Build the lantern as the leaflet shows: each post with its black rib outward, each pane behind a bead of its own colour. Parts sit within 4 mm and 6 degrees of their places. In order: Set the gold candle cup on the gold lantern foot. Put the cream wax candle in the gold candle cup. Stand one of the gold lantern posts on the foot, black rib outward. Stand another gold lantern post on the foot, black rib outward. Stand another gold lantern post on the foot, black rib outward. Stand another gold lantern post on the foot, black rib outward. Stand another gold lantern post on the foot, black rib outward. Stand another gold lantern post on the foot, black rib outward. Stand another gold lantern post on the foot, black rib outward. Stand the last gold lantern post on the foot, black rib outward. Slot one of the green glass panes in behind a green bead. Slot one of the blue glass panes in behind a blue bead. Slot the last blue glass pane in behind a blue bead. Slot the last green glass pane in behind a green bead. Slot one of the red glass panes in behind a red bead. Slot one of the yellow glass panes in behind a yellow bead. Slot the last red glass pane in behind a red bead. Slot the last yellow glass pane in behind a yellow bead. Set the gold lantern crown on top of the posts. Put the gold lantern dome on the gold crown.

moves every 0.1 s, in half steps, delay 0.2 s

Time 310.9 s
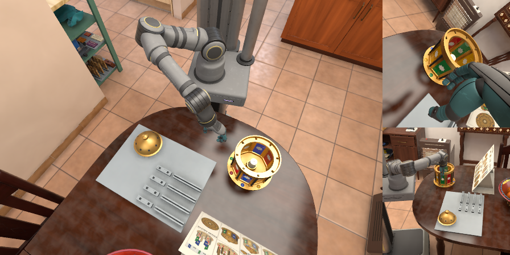C560 R514679341479597511588524460045t513510604i517568605m504569605e461616410

R373518523491548490500e488526603
R373518523489548491500e496524598
R373518523489548491500e501524590
R373518521489548491500e505524584
R373520523490548493500e508524576
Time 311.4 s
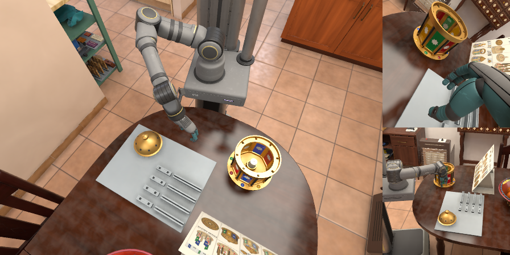C560 R488683346491599510570513430045t513510604i517568605m504569605e457622435

R373518523488548495500e512522569
R369520526488546495500e512526561
R365522524488544495500e509532552
R371532523492534496500e502540534
R385542521494524498500
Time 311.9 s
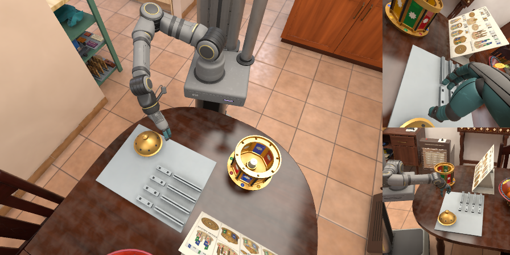C560 R463687350499600503545504411045t513510604i517568605m504569605e458627448

R415550515
R446554509
R474542503
hold
R496510500
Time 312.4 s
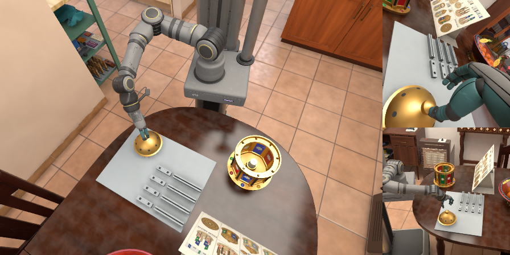C560 R445695354501600500533500406045t513510604i517568605m504569605e458635450

hold
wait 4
R502500498500502500500
hold
R502500496
hold
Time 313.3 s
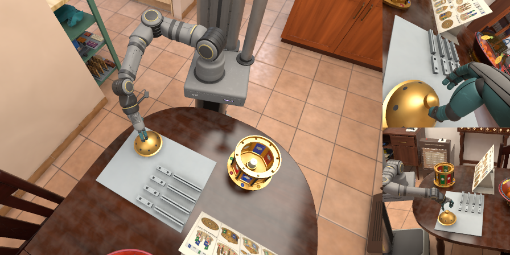C560 R444698354500600500533500406045t513510604i517568605m504569605e457635450

hold
hold
R500508500t500502500i500498500m500498500
R498518502t500504500m500499500
R498532502t501511499i500493500m500497500
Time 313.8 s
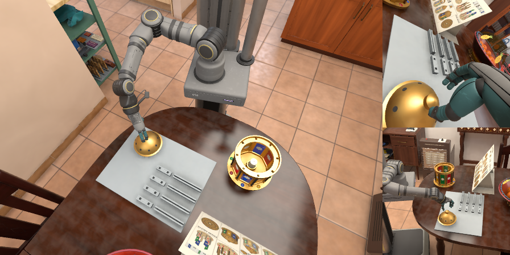C560 R444698353500600500532500405045t513511604i517568605m504568605e457635450

R498540502t500501500i500499500m500499500
R500542500t500497500
R500536500
R500524500
Rt500499500
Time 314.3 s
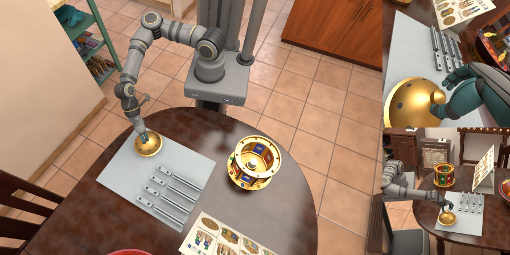C560 R444705354500600500532500405041t513513604i517566605m504567605e457638449

R502506498
R502502498
R502502498500498500500
hold
hold
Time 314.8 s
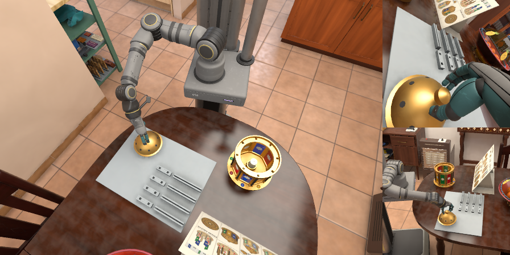C560 R444706354500600500532500405042t513512604i517566605m504567605e457638449

hold
Rt500503500i500498500m500498500
Rt500505500i500495500m500495500
hold
Rt500504500i500496500m500495500
Rt500504500i500496500m500495500
Ri500496500m500495500
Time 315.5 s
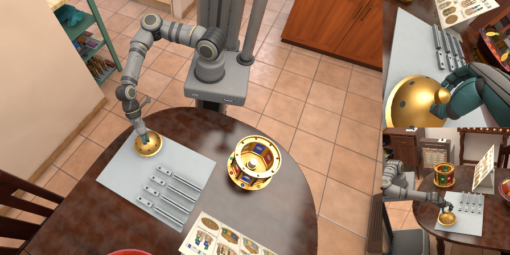C560 R444706354500600500533500406033t513516604i517562605m504562605e457638449

Rt500504500i500496500m500495500
Rt500504500i500496500m500495500
Rt500504500i500496500m500501500
Rt500499500i500496500m500501500
Rt500503499i500499499m500498499
Rt500509498i500496499m500495499
Rt500510498i500496499
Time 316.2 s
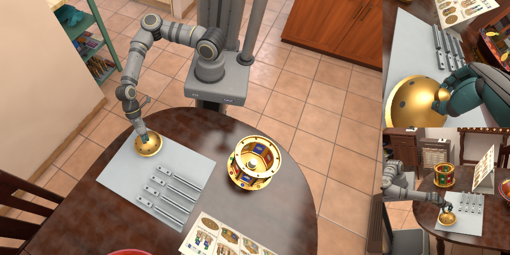C560 R444706354500600500533500406023t513521604i518555605m504557605e457638449

Rt501511498i500494499m500496499
R500494498t501511497i500494498
R500476498t501512497i500493498m500495498
R502452498e504482508
R512422495e509464512
R526398493e511454509
R551388485t501513497i499492498m500494499e515438509
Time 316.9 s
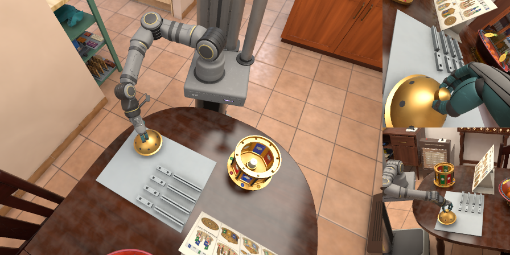C560 R445701354500600500533500406021t513522604i518555605m503556605e457636450

R575388480t501514496m500494498e516434503
R599400472t501516495i499490497m500493498e518430497
R616416469e517432489
R628434465e517432481
R636448464e516434471
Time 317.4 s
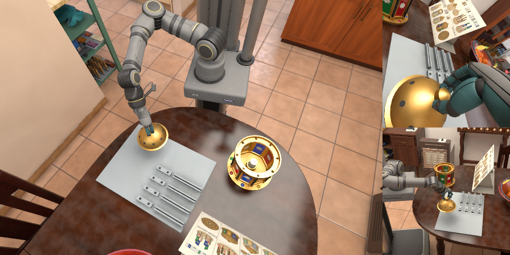C560 R456682351500600500533500406020t513522604i518555605m503556605e460626450

R640458462e518432461
R642464462e521430451
R642468462e527426442
R644468462e534424436
R644468462e542424429
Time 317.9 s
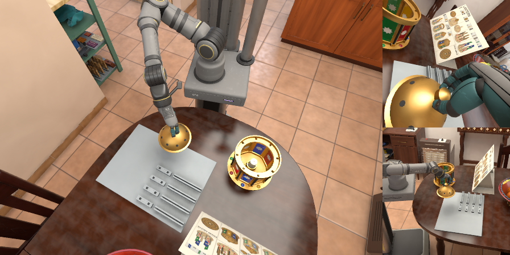C560 R485672343500600500533500406020t513522604i518555605m503556606e464610442

R644468462e550426427
R642468462e558428425
R642468462e566432422
R642468462e574436424
R642468462e582442425
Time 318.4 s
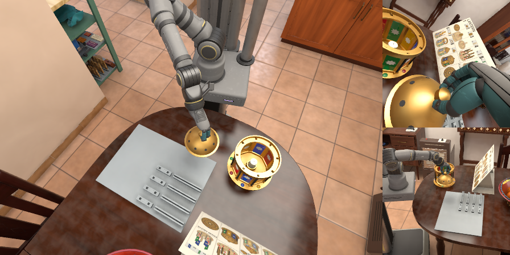C560 R510667336500600500533500406020t513522604i518555605m503556606e471598431

R642468462e588450429
R644468462e594458433
R644470462e598466434
R640478464e601474436
R628502467e595484436
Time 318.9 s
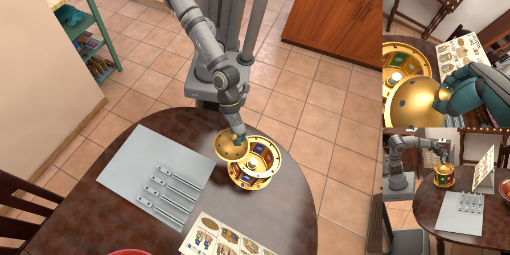C560 R540661328500600500533501406020t513522604i518555605m503556606e491585414

R609526472e583494437
R575546480e561504444
R541552488t500515496m501493497
R516540495
R504524498500500500500
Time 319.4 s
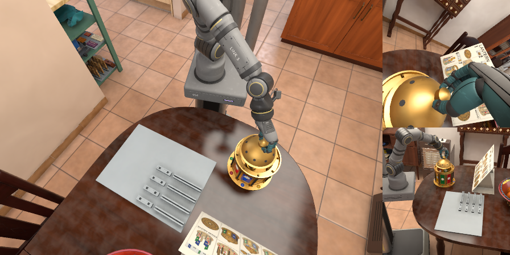C560 R560665323500600500533500406020t513522604i518555605m503556606e505584402

hold
R498502500
hold
hold
hold
